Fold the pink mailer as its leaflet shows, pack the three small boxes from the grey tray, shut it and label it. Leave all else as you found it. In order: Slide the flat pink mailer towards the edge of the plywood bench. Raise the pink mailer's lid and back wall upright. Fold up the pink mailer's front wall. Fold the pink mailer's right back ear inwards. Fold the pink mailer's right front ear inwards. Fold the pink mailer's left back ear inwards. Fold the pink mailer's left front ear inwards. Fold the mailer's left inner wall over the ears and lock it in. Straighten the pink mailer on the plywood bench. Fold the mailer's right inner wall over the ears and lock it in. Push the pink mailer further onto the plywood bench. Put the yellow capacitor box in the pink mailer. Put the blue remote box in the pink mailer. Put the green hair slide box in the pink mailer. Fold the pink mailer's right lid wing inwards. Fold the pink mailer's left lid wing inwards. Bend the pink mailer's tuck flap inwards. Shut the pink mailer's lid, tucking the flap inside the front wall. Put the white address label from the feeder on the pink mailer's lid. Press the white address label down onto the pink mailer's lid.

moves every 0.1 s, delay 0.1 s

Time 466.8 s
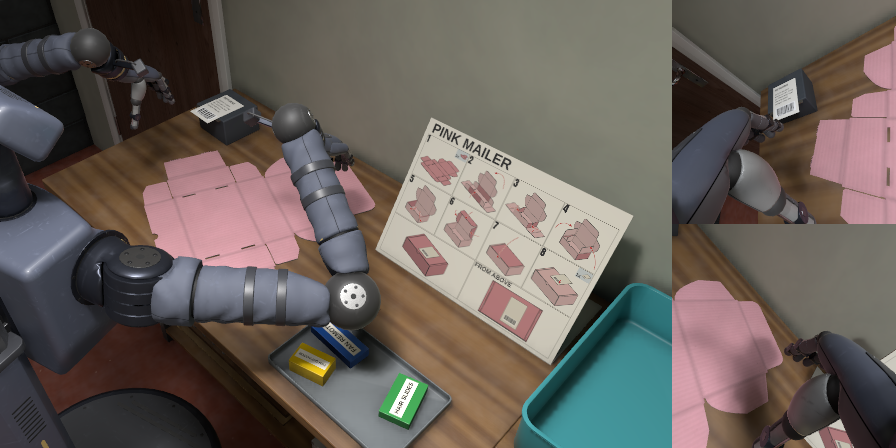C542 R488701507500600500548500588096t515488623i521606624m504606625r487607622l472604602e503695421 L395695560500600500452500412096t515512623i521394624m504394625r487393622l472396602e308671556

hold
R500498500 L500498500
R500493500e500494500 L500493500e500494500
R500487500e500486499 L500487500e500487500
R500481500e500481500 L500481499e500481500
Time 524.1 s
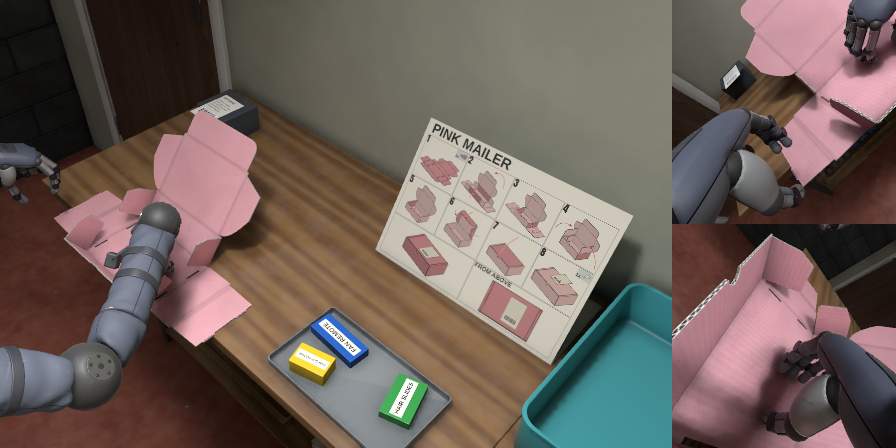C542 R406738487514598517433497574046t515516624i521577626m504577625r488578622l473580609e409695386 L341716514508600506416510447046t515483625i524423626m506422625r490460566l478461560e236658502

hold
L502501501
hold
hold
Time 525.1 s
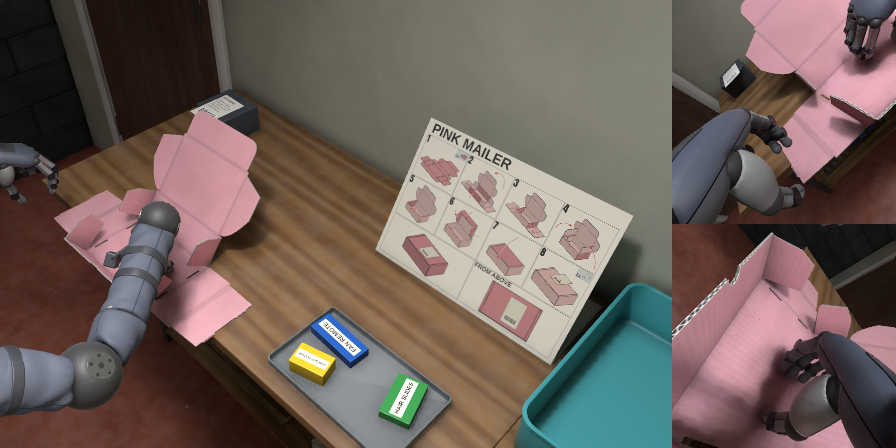C542 R406738487515598516433498574047t515516624i521579625m504577625r488578622l473580609e409695386 L340716514508600505416509447046t515483625i524423626m506422625r490460566l478461560e236658502

Ri500503501 Lt523491500i501488500m500492502r500501503
Lt546467489i502459491m500472503r499495528l500501510
Rt503498501i500502501 Lt551445472i502448482m499448494r495459553l494484537
Lt529433457i502450473m498439478r493414540l484443541
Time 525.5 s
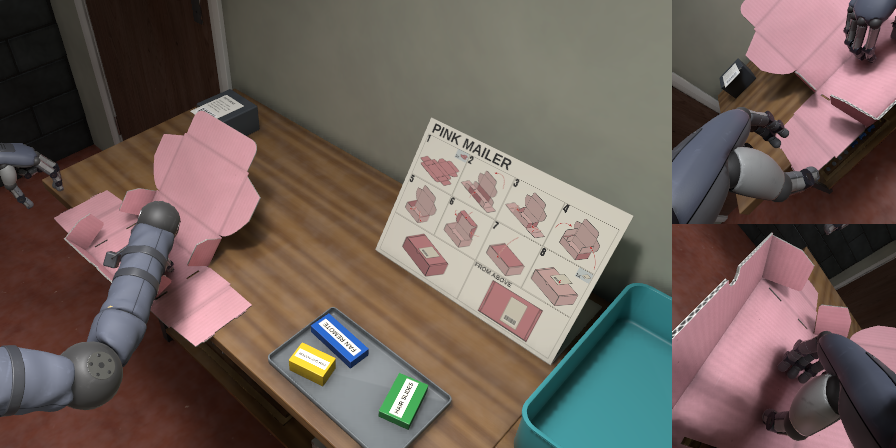C542 R406738487515598516433498574047t515516625i521579625m504577625r488578622l473580609e409695386 L340716514508600505416509447049t538474624i525408625m506412628r490461573l478462562e236658502

Lt498440457i501476483m498455476r492402504l480420516
Lt484463473i500489490r497433480l485437494
Lt490486489i500495494m499491491l494467482
Ri501502500 Lt492496500m500496496r501492492l501490491
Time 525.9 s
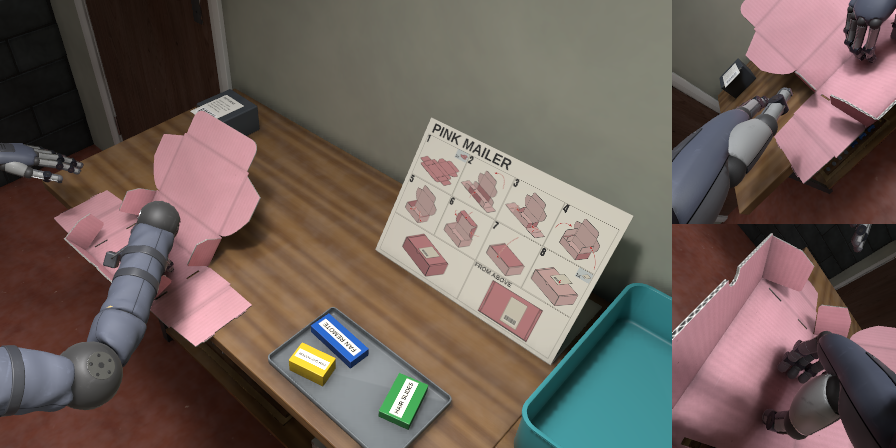C542 R406738487515598516433498574047t515516625i521578626m504577625r488578622l473580609e409695386 L340716514508600505416509447029t563401576i527361602m505351606r482363605l460389596e236658502

L497506498500499500500l501494494
Rt503499500 L487521491
L478534485500499499500t498499500
Ri500501500 L475538483501499498500t499499499
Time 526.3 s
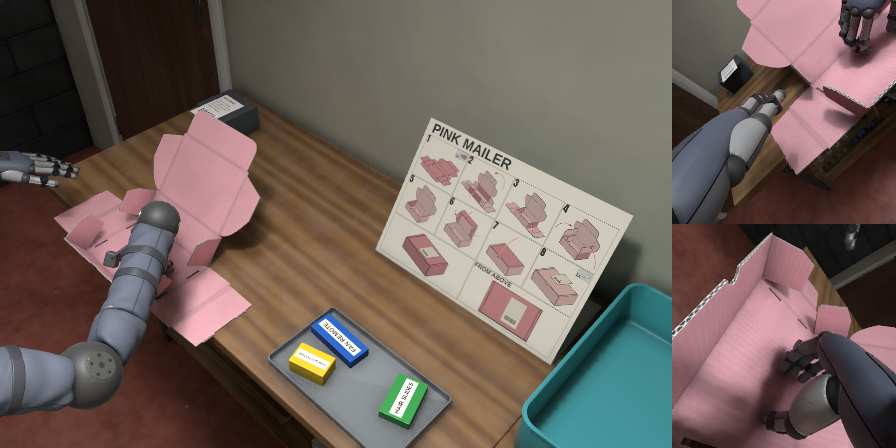C542 R406738487515598516433498574047t515516625i521578625m504577625r488578622l473580609e409695386 L336721511508600505417509446030t556397575i527357597m504346602r483355598l460377585e233659501

Rt503499500 L475537483501499499500t501500499
L475538483501499499500
Ri500501501 L476538484501499499500
L479538485500499499500t499500500
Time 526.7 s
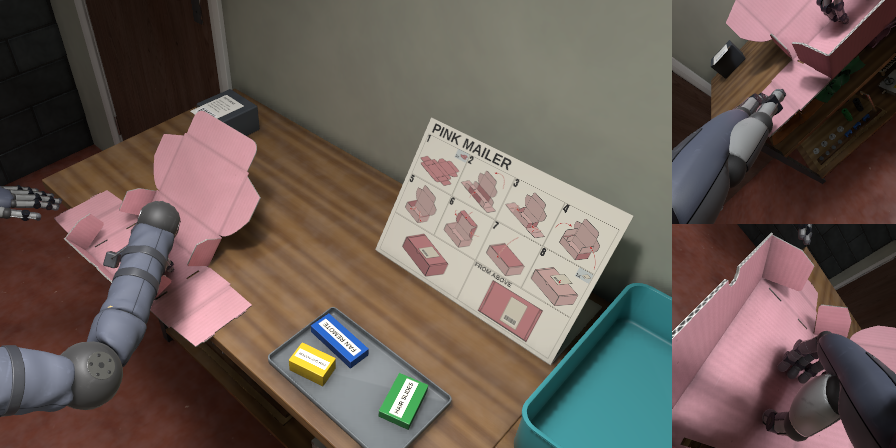C542 R406738487515598516433498574047t515516624i521578625m504577625r488578622l473580609e409695386 L326735505510599507418512445029t556396575i527357597m504346602r483355598l460377585e225663495

Ri500500501 L487536490500499499500e499510497
Rt503500500 L501532498
L512526505
Ri501501500 L517520508
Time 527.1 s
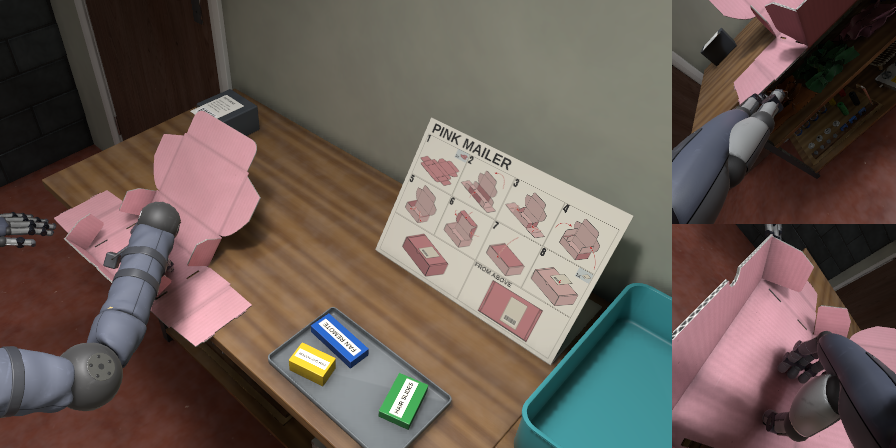C542 R406738487514598517433497574047t515515624i521577626m504577625r488578622l473580609e409695386 L321752500512599508419514444029t555396574i527357597m504346602r483355598l460377585e224668494

L517513510
Rt504501500 L515505510
L511496509
L505483507500501500500
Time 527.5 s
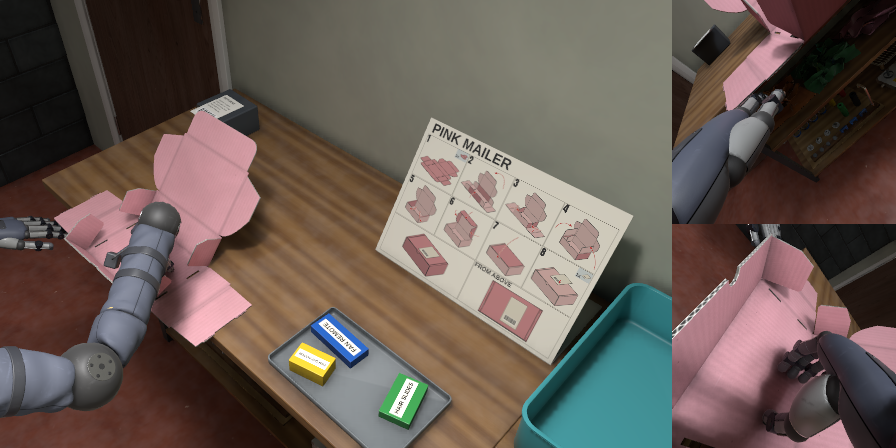C542 R406738487514598517433497574047t515515624i521578625m504577625r488578622l473580609e409695386 L327756504512599508418514444029t555396574i527357597m504347602r483355598l460377585e231673496

L500472505500503501500
Rt503502501i500499500 L498468504499507502500
L499468505498510503500i500500501
L501469506498513504500
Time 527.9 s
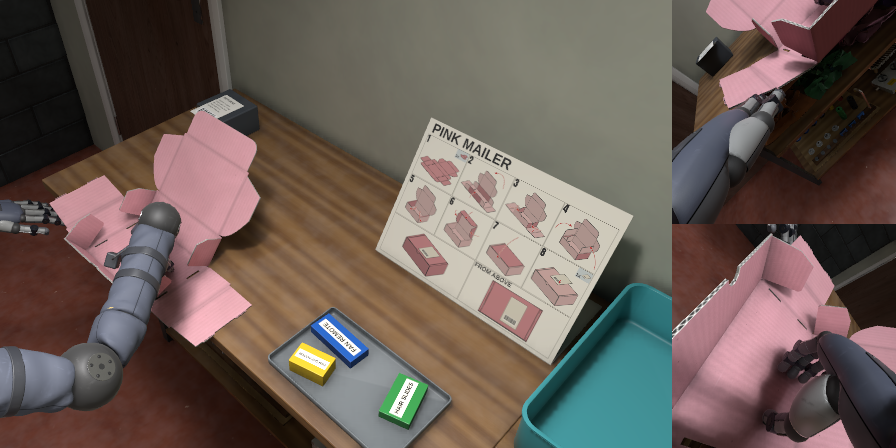C542 R406738487514598517433497574047t515516624i521578625m504577625r488578622l473580609e409695386 L327744505510599506414512450029t555396574i527358598m505347602r483355598l460377585e228667497

L502471506498515505500i500498498
L504473506498517505500i500498498e501477504
L505475506498518504500
L507478506498518503500i501498497
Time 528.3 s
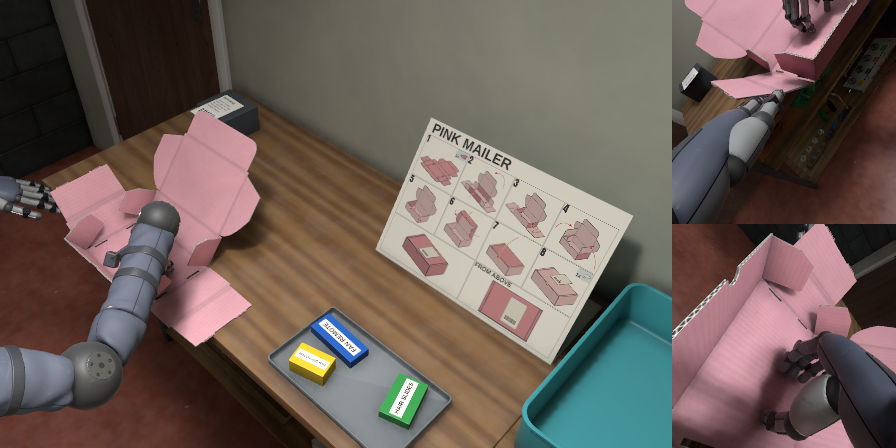C542 R406738487515598516433498574047t515516625i521578625m504577625r488578622l473580609e409695386 L327732508504600502404504471029t555396574i526358599m505347602r483355598l460377585e227657498

L509482505499518502500i501499499
Rt504502500 L512485504499519502500i501498498
Ri500498500 L514487503500519501500i502497496
L516488502500519501500i502500499
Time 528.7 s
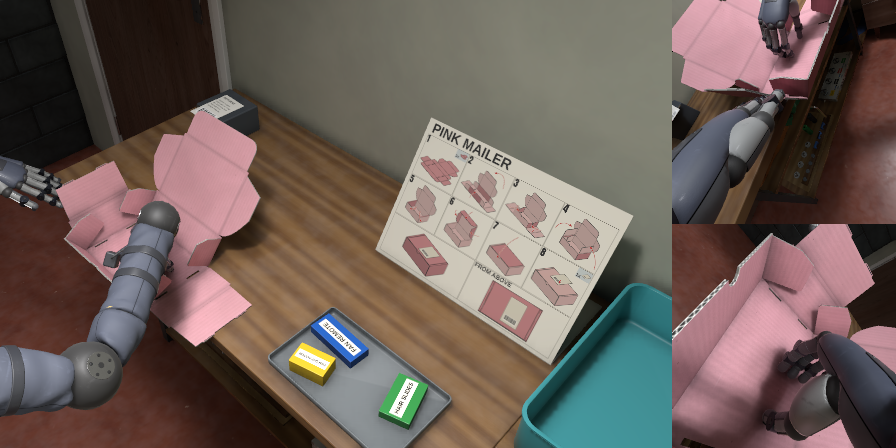C542 R406738487515598516433498574047t515516625i521578625m504577625r488578622l473580609e409695386 L331724509500600500400500498029t555396574i526357599m505347602r483355598l460377585e231653500

Rt504503500 L519490500500518501500i502501501
L524492496499518500500i502496494
L524495495499516500500
Ri501498500 L514498497500509500500i500497495
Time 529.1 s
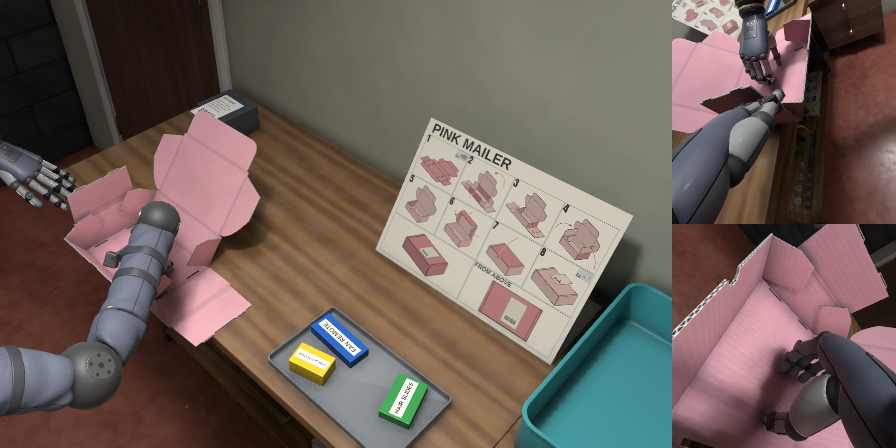C542 R406738487515598516433498574047t515515624i521578625m504577625r488578622l473580609e409695386 L339719508500600500403500525028t555396574i528358599m504348603r483355598l460377585e239653504

L501501504500504500500i499500500m501499498e503498501
L490504515500504500500
Rt503503500i500497500 L483506524500505500500i499500500
L480507527500506500500i499500500
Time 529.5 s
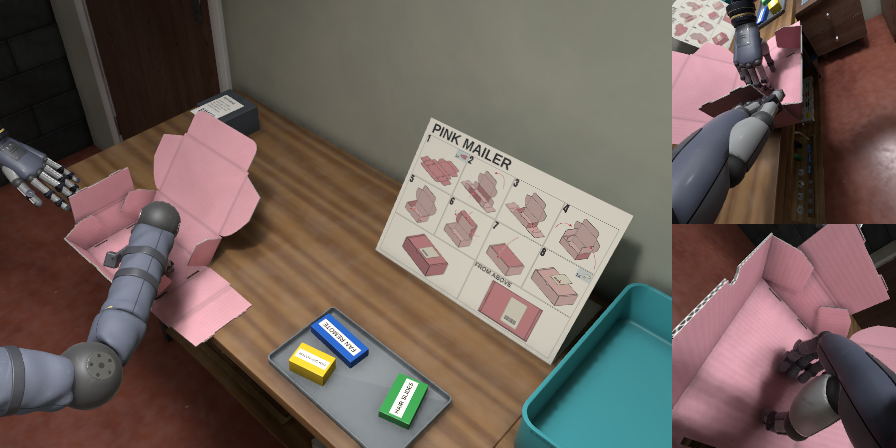C542 R406738487515598516433498574047t515516624i521578625m504577625r488578622l473580609e409695386 L338719512500600500406500533028t555396574i527359600m504347602r483355598l460377585e242653504

L481506528500506500500m501499499
Rt503504500i500497500 L481506527500506501500i500500499
L484505522500505501500m501499500
Ri500496500 L492503512i500500499m500500501
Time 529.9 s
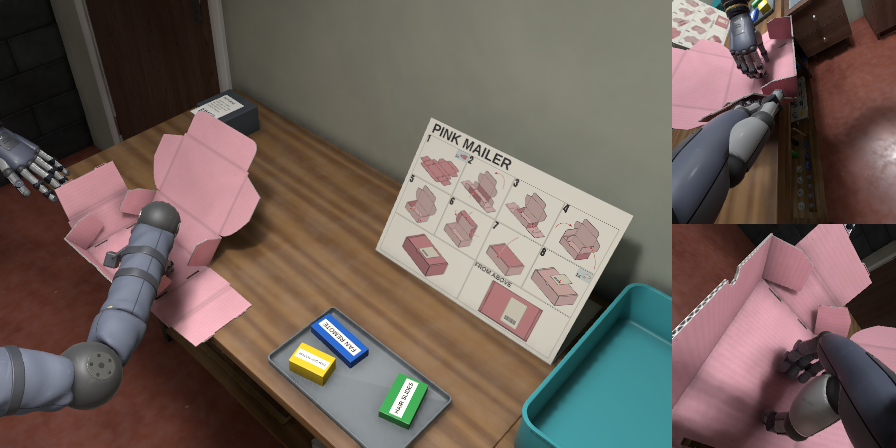C542 R406738487515598516433498574047t515516624i521578625m504577625r488578622l473580609e409695386 L329722523500600500409500542028t555396574i526361602m505346601r483355598l460377585e240655503

Li501495494
L502501501500500500500
hold
hold
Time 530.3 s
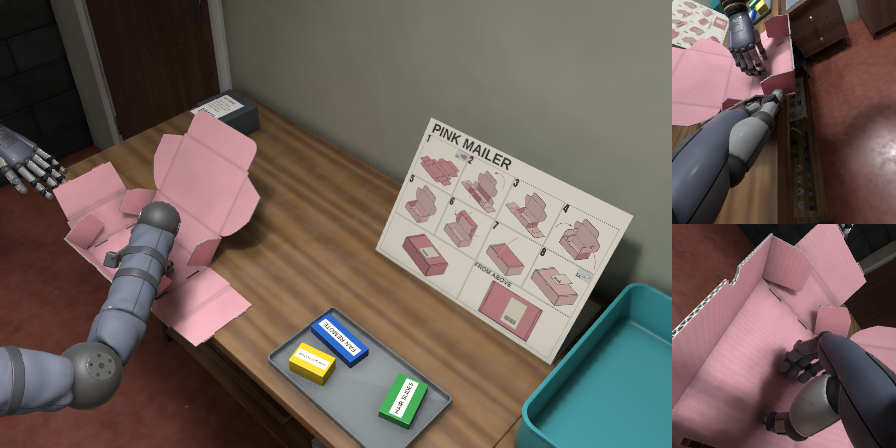C542 R406738487515598517433498574047t515516624i521578625m504577625r488578622l473580609e409695386 L328722525500600500410500543028t555396574i526359601m505347602r483355598l460377585e240656503

Rt504505500 Lt502501500i500498497m500501500
Lt516514508i500505505m500505504r500504504l500501501
Ri500496500 Lt523541526i499518515m501516513r501536521l501515512
Lt507571542i498523518m501533520r505584512l508552518
Ri500495500 Lt466589543i498522514m502537517r507597471l517578493
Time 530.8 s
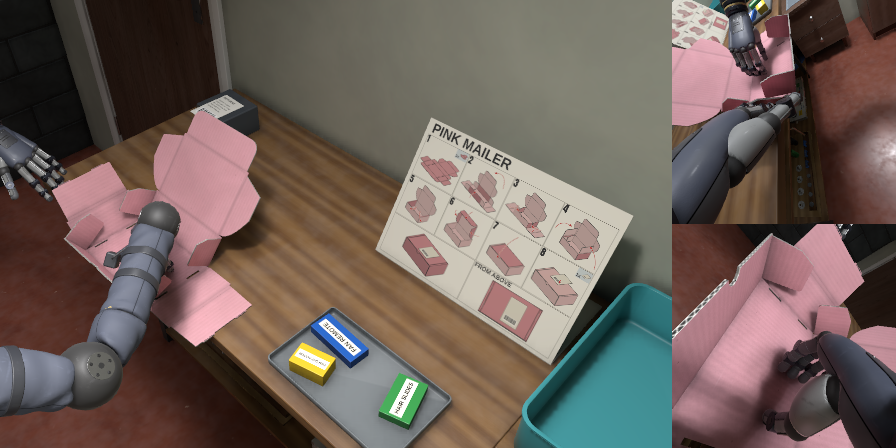C542 R406738487515598516433498574047t515516624i521578625m504577625r488578622l473580609e409695386 L328722525500600500410500543039t575419589i526372612m505357611r483376613l461386593e240656503

Lt444579527i499517509m501527510r506566450l516566466
Lm501515503r503523459l516530458
Lt476525498l507504477
Rt504506500 Lt488510498l500500493
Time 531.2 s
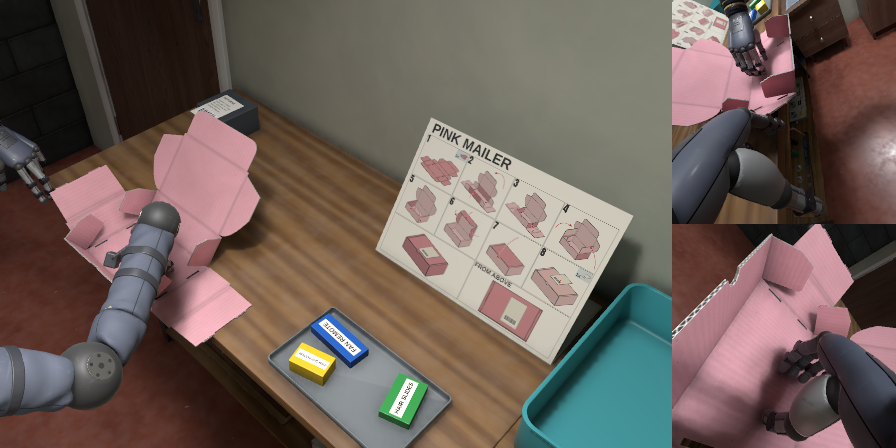C542 R406738487515598517433497574047t515515624i521578626m504577625r488578622l473580609e409695386 L328722525500600500410500543096t525506625i524394624m507392625r490460571l479461565e240656503

R502507498t504499500i500502500m500507500r500507500l500507500 L500495503t492492500i500506501m500508500r500500496l500500497
R502493498t504488500i501513500m500515500r500515500l500512499 L497481505i500512501m500513500e497491500
R502478498t504475499i501525499m500523500r500518500l500517496 L499469506t498485501i500511500e497487500
R500465500t500470497i500529496m500525499r500521499l500521491 L507465503501501499500t500488500m500512500e503487502
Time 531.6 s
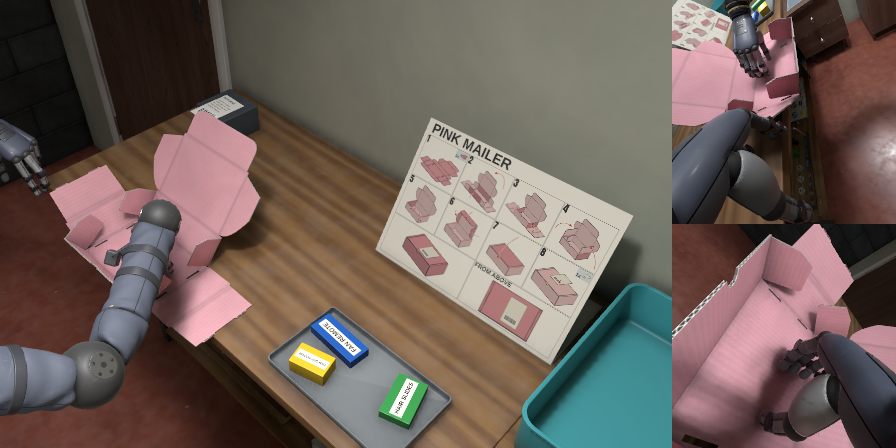C542 R407736487514598515433498574061t518510625i521585626m504587625r488588622l472589609e409694386 L327716526500600500410500543083t515502624i524405627m507402625r490460567l478461560e239654503

R500464499500502501500t497473493i500527491m500526493r500524494l500522487 L519471498502503499500t500488500i500507499m500512500
R502468499500507504500t498477490i499524486m500526486r500529487l498524482 L536485494503504498500t500488500i500511500m500512500
R505475500500512507500t498478485i500520485m500523484r500526484 L550495492504505497500t500494500i500512500m500512500
R506487499500516509500t497485489i500514489 L555499490504505497500t500496500i500505500m500505500
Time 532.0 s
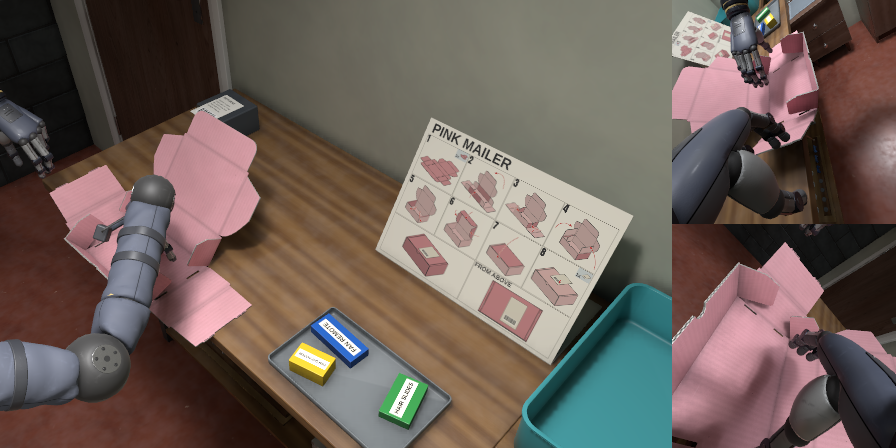C542 R407721487512598515438496579096t517476617i521620615m504620616r487620614l472616594e412690386 L339706525503600503412501547056t515487625i524416626m507417625r490460566l478461560e244651505

R506495499501519510500t498492491l499504495e503503490 L554500488505505497500t500498500i500505500m500504500
R505498498501519510500l499504495 L553500487505505496500t500495499m500503499
R505498498500519510500l499504495 L551503484504505497500t500501500i500502500m500502500e542500501
R505498499500519510500l499504496 L547510478504505497500t500495499i500503499m500504499e538501499
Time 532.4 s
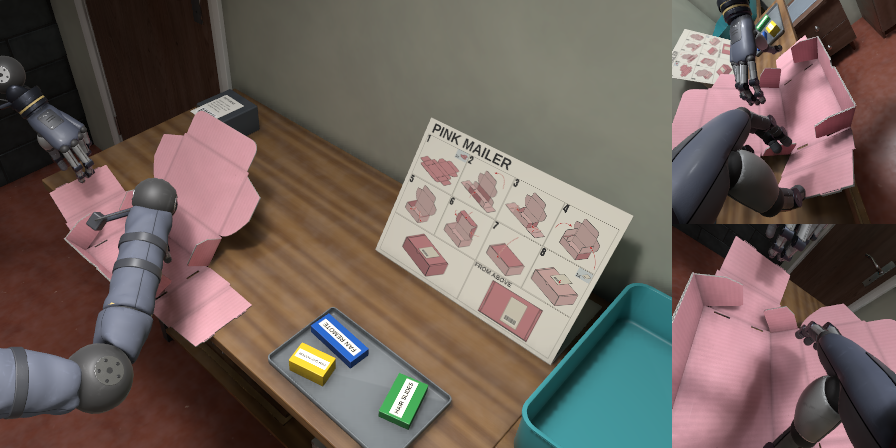C542 R409718486501599514464488592096t515464606i521630607m504631608r487631605l470621588e414691382 L363706520508599509416502554046t515483624i524422626m507423625r490460566l478461560e263652508

R506499499501519510500l499503496 L544515473504505497500t500501500i500501500m500500501e535505497
R506498499501519510500 L542518470503504497500m500499500e534510495
R505498498500519510500 L539521471503504498500i500499500e534511493
R505498498500519510500 L533527474502503498500e530514492
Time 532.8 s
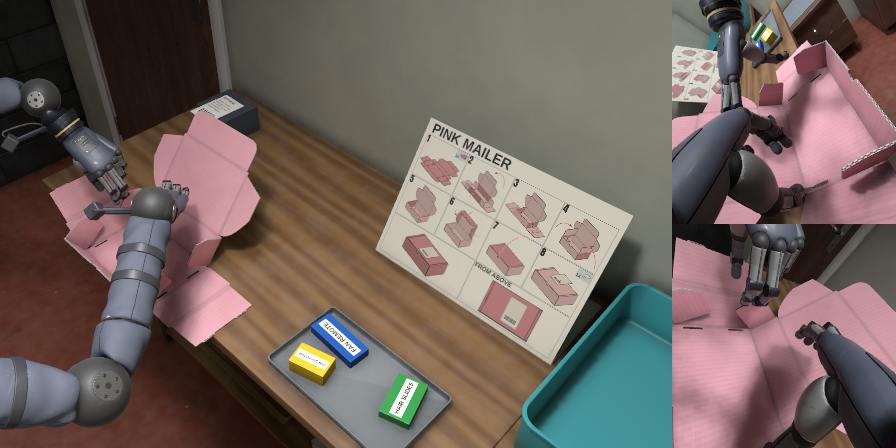C542 R411718486489598516494484598096t515464606i521630607m504631608r487631605l469625583e413694379 L382713508512598513420502560045t515483624i524423625m507423625r490460566l478461560e280654507

R505499498501519510500 L526533480502502498500e525516492
R505499499501519510500 L515539487
R505499499501519510500 L507540493
R504498498501519511500 L503535497
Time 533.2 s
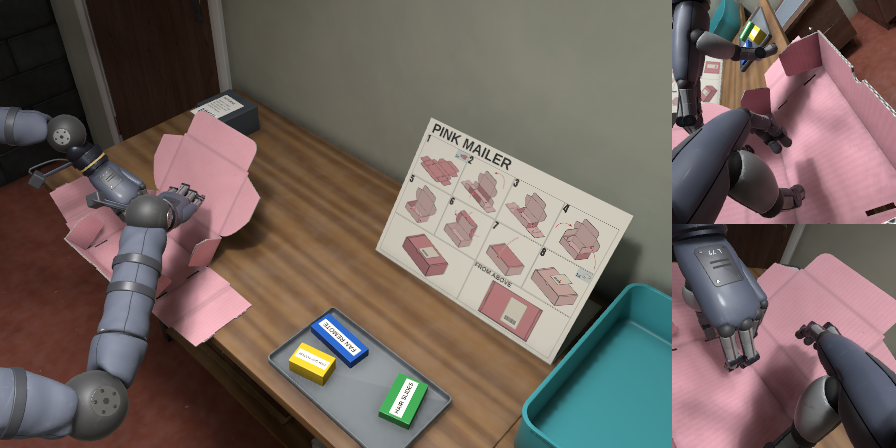C542 R413717485480596521525484595096t515464606i521630607m504631608r487631605l469625583e412698376 L392728501514598515421501562046t515484624i524423625m507422625r490460566l478461560e291661503

R504498498500519511500 L501527499
R505498498500518510500 L500521499
R505498498500518510500 L500515500
R505499498500519510500
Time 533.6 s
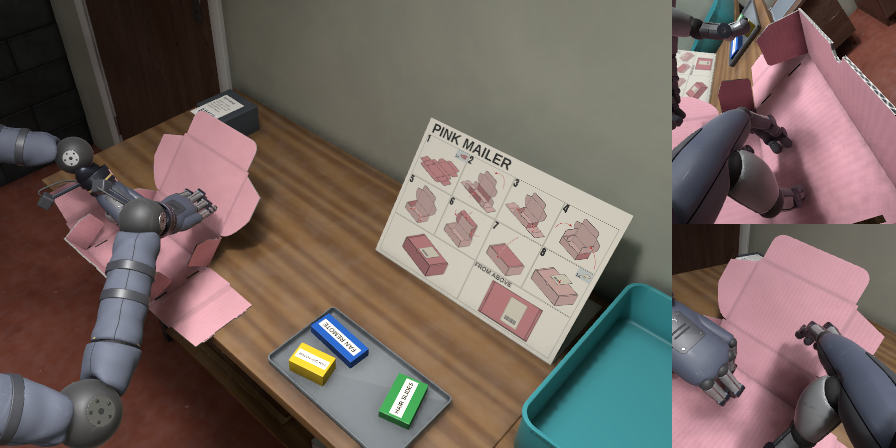C542 R415716485472592528550489586096t515464606i521630607m504631608r487631605l469625583e410701374 L393738500515598515421502562046t515484624i524424625m507422625r490460566l478461560e293669501

R506500499501519510500 L499511501500501501500i500498501
R505501500500519510500 Lt501499501
R506501500500519510500 Li500497501
R506502499500519510500 L498511502
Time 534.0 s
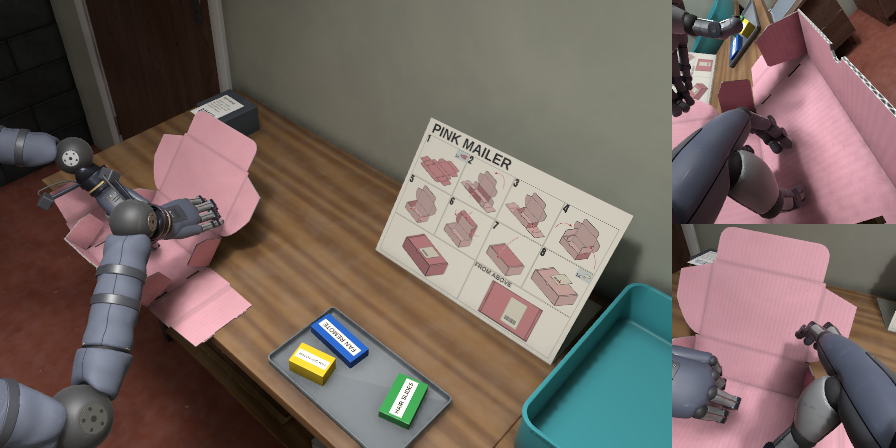C542 R417715484468586539576499565096t515464606i521630607m504631608r487631605l469625583e406705375 L393738500515598515422503562046t515485624i523425625m507422625r490460566l478461560e294669500

R505506499500516509500 Li501496501
R503516501500510506500
R502521502500504503500 Li501496501
R502513501 L499511501
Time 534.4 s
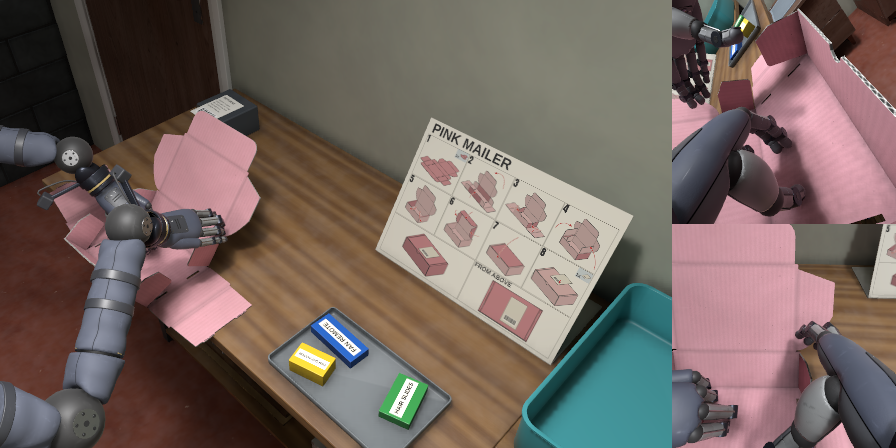C542 R418719483467583546587508549096t515464606i521630607m504631608r487631605l469625583e402708376 L392738500515598515422502562045t515483625i524424625m507422625r490460566l478461560e294669500

Li501496501
Li501495501
R501501502
hold
Li501494501
R502502502
hold
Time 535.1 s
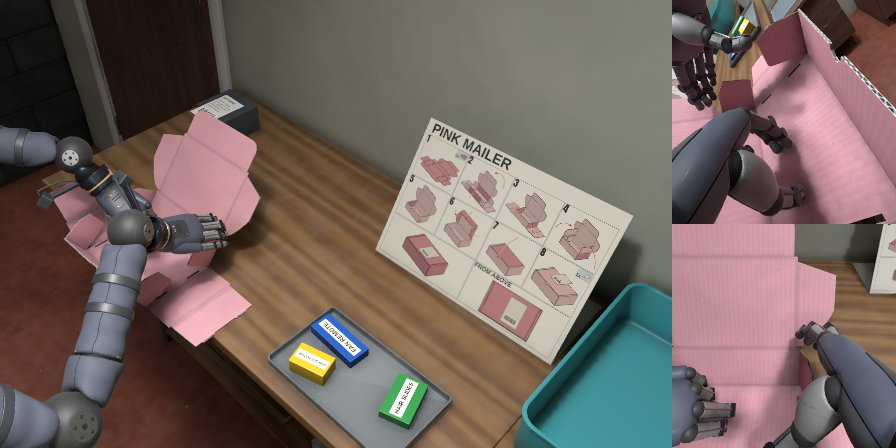C542 R418720483467582546587508549096t515464606i521630607m504631608r487631605l469625583e401709375 L392738500515598515422503562045t515483625i524424625m507422625r490460566l478461560e294669500

R502501502
Li501493500
hold
R501502501
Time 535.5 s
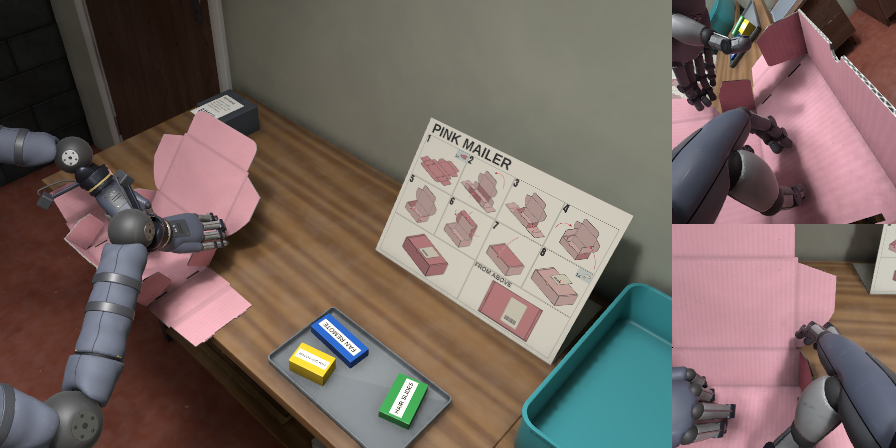C542 R418720484467582546587508549096t515464606i521630607m504631608r487631605l469625583e401709375 L392738500515598515422503562045t515483625i524424626m507422625r490460566l478461560e293669500

R499506498 Lt500501500
R497511495
R497512495
R497510496 Li501493501
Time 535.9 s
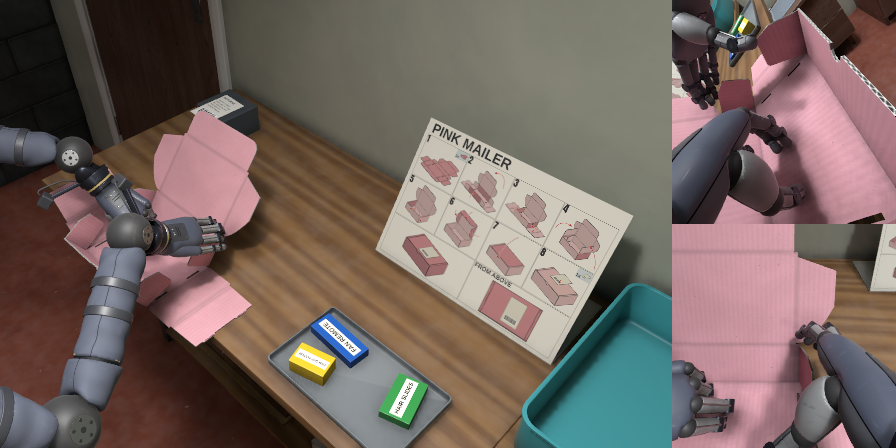C542 R417722483467583546587508549096t515464606i521630607m504631608r487631605l469625583e400710373 L392738500515598515422502562045t515483624i524423625m507422625r490460566l478461560e294669500

R496508496 Lt500501500
R495506495 Lt500502500
R494504493
R493502492
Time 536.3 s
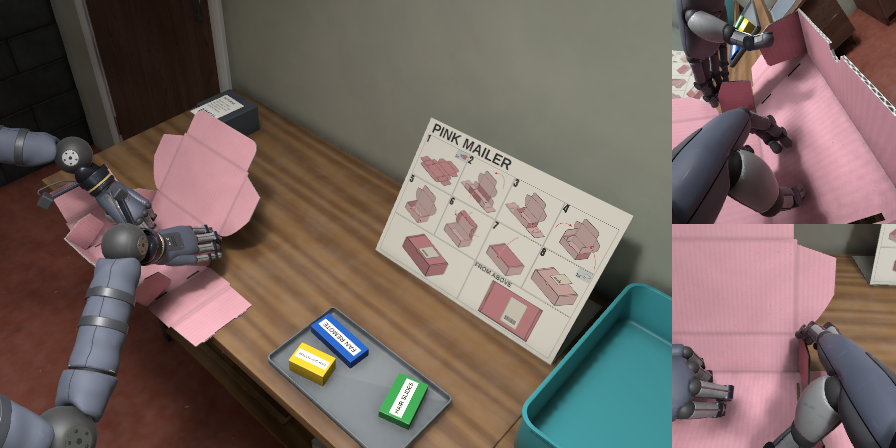C542 R415725480467582546587508549096t515464606i521630607m504631608r487631605l469625583e399712370 L392738500515598515422503562045t515483624i524423625m507422625r490460566l478461560e294669500

R492502492 Li501492501
R492503492i499499500m500499501e499502490
R492503491e499502490
R492504491e498503490
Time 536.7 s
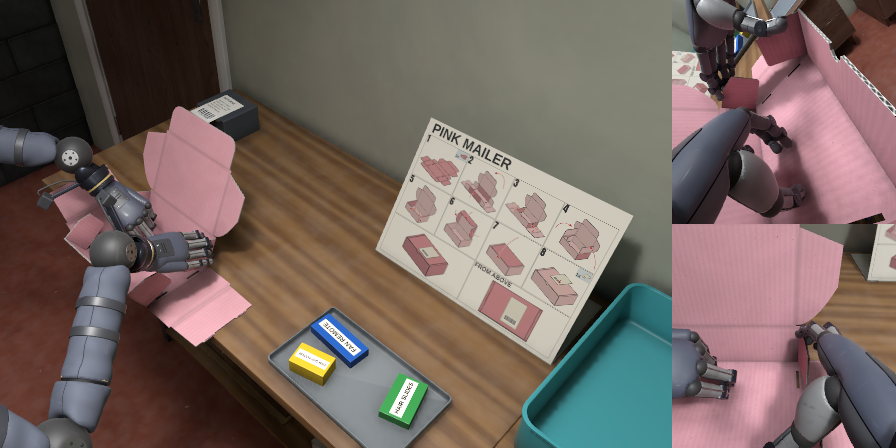C542 R411725476467582546587508549096t515464606i522630607m504631608r487631605l469625583e398714366 L392738500515598515422503562045t515483624i524423625m507422625r490460566l478461560e293669500

R492505492i498499501
R493507492m500498501
R494509493501501498500 Li501491501
R496511496502501496500i497500500m501498501
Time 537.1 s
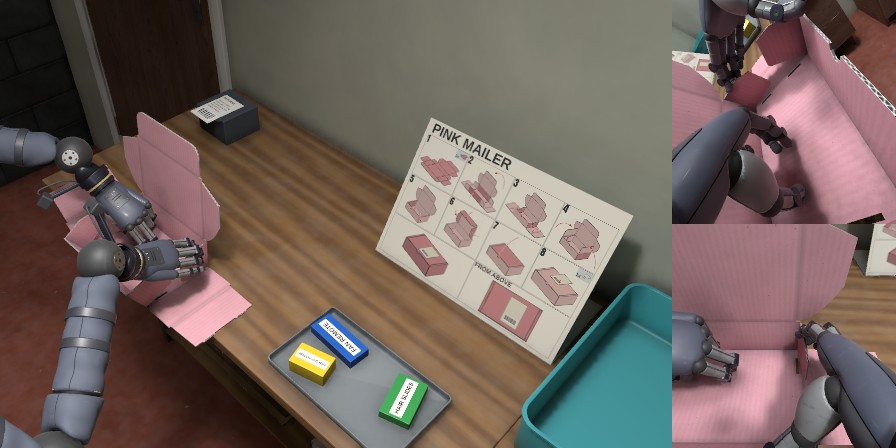C542 R407727472467583546587508549096t515464606i522629607m503631608r487631605l469625583e397716362 L392738500515598515422503562045t515483624i524423625m507422625r490460566l478461560e293669500

R497511500502503495500
R497510504503507494500m501497501 Lt500503500
R497508508502511496500i496501499m501497501 Lt500503501
R497507511500514498500t500501501
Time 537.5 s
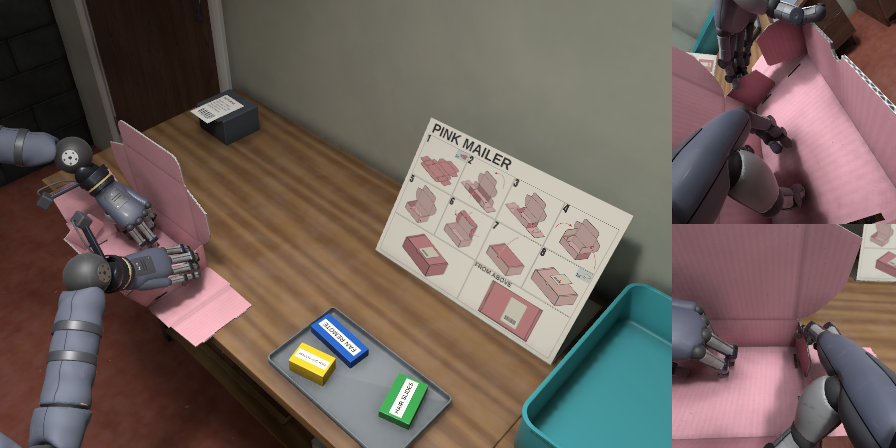C542 R406729471475583550589499546096t515463605i522629608m503632607r487631605l469625583e392719359 L392738500516598515422503562045t515483624i524423625m507422625r490460566l478461560e293669500

R497508514500517498500t500501502m502497502
R498509515500518498500t499502502m502496502e482505522 Li502491501
R500509512500513498500t498502503i496502498e492502515
Rt496503503i496503498 Lt501503500
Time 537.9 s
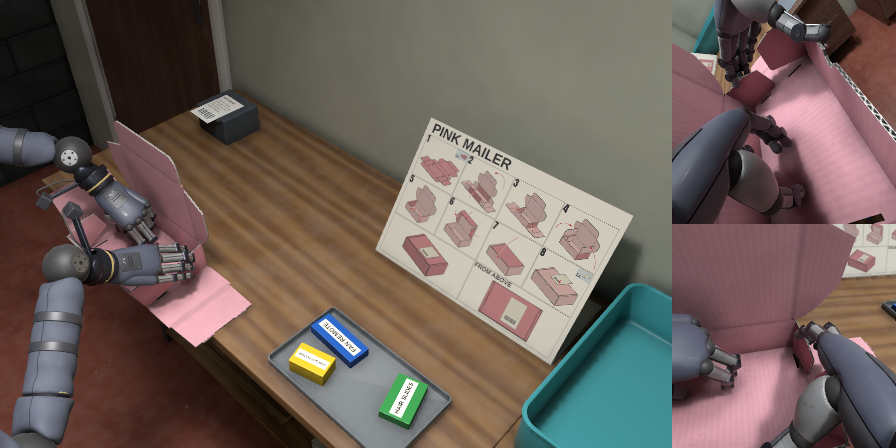C542 R403729475488583555597497525096t518462605i522628608m503632607r487631605l469625583e385721367 L392738500516598515422503562046t514483625i523423626m507422625r490460566l478461560e294669500

Rm503495502
Rt494502502i495504497
L500511501t501503500
Rt494502502i495505496 L498498503e499490503
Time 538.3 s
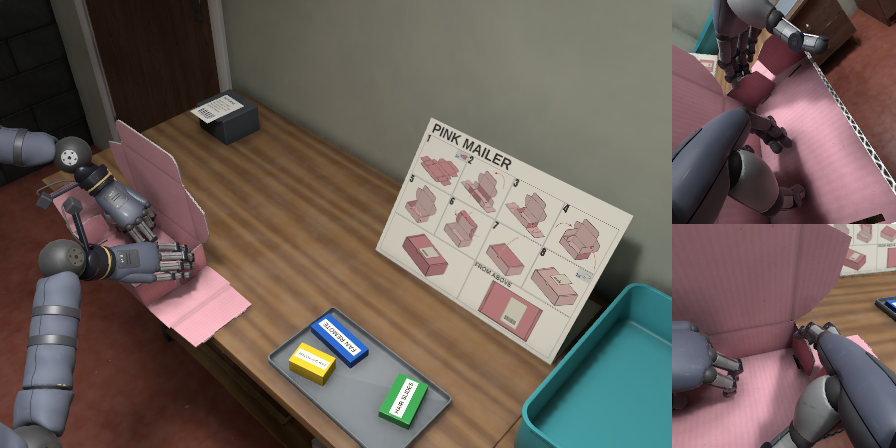C542 R404729476490582556598497521096t518463606i522628609m503631607r487631605l469625583e385721369 L392738500516598515422503562046t515484624i523423626m507422625r490460566l478461560e293669500

Rt493502502 L497480504i502491500
Rt493502501i495505495m503494503 L497463506t500499500i501499499
Ri495503497 L495457507i499507499
Rt492502501m503494504 L487461512498499500500t500498500i499508499
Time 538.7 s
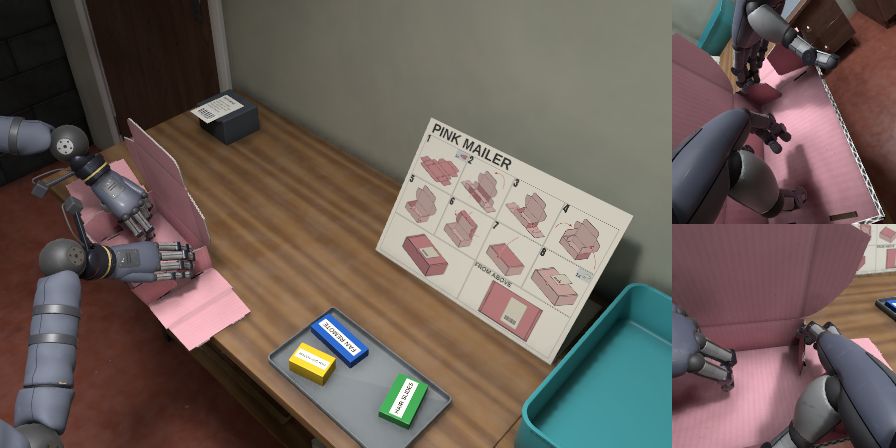C542 R404729477492583556598496520096t518464607i522631607m504631607r487631605l469625583e385722369 L391729502515598515422502562052t515486624i525415626m507422625r490460566l478461560e291663503

Rt492502501i494502498 L478466519496499500500i499506500
L468474526494498499500e465492508
Rt491502501 L461482530492497498500e462496507
L457487533491497498500e460501504
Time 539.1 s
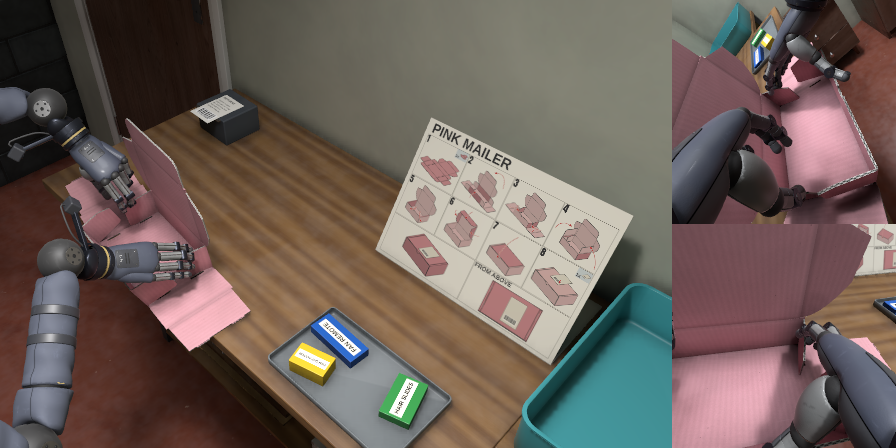C542 R404729476493583556598496520096t516463606i522631606m504631607r487631605l469625583e384722369 L381714509516598511420506560047t515484624i524423625m507422625r490460566l478461560e280657506

L458488533491498497500e464503502
Ri494501498m504493504 L458495533489497495500e466506500
L458503532487496493500
L459510531486495491500
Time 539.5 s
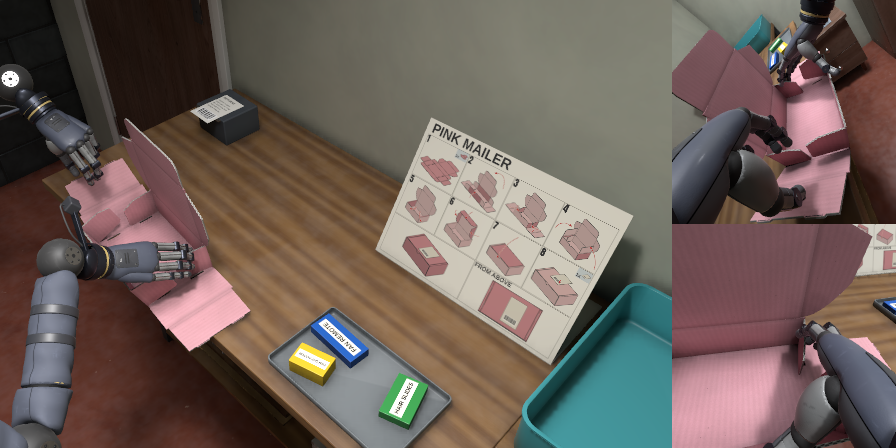C542 R404729476493583556598495519096t515464606i522631606m504631607r487631605l469625583e384721369 L362709522521598497419519555046t515484624i524423626m507422625r490460566l478461560e264658507

Ri493501499 L462515529486495489500
Rm504493504 L471522523489495491500
L481528515492497494500
Rt492502500 L493532506495498497500e504526493
